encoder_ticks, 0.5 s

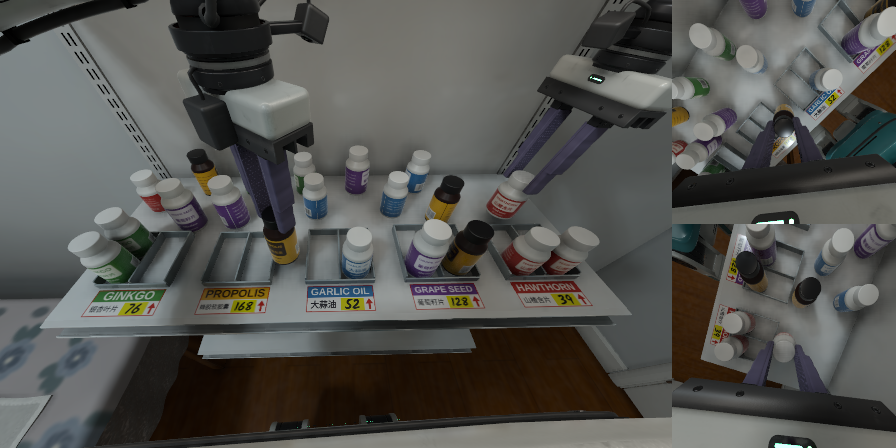R joints 116 62 -97 90 109 -104 -68, 453 -353 110, -2 12 -99, 99 14 0, 38. L joints 111 25 -81 104 -67 102 -139, 373 68 126, 0 0 -100, -67 -74 0, 34. Torso joints 343. Base. Head -3 48. Camera 149 -5 350, 67 -4 -74, -6 -100 0
3373,2753,943,3068,3293,867,1277,38,3314,2334,1124,3232,1290,3209,466,34,343,0,0,2048,2011,2594

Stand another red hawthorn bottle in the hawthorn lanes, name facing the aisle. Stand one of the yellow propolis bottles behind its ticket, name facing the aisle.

3391,2801,938,3095,3296,820,1013,28,3334,2459,1108,3302,1315,3212,568,24,343,0,0,2048,2010,2594
